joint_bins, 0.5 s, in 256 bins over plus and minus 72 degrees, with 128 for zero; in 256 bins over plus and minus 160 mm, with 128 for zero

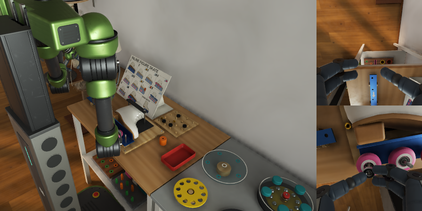R joints -57 -7 120 15 -76 157, 270 121 98, 0 0 -100, -16 -99 0, 9, tips 0 -13 129, 12 14 131, -12 11 130. L joints 60 17 106 39 -105 125, 376 601 182, 0 -1 -100, 98 -20 0, 39, tips 0 28 129, 12 -27 131, -12 -27 131. Torso joints 658. Base. Camera -333 -908 960, 60 57 -56, 71 -71 3

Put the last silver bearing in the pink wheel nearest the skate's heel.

128 127 123 129 134 126 0 128 128 128 128 127 127 128 129 129 128 128 128 128 128 128 78 128 128 128 128 128 128 128 128 128 128 128 128 128
